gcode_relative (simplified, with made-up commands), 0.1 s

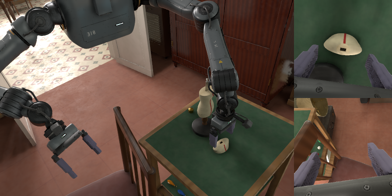R 531 -304 230, 67 30 -68, 41 -91 0, 94. L 605 216 66, 0 0 -100, 14 -99 0, 94. Base. Camera 1032 -280 820, -71 31 -63, 49 86 -12

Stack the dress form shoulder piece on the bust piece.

T2 G91 G1 X0.0 Y0.0 Z-4.0
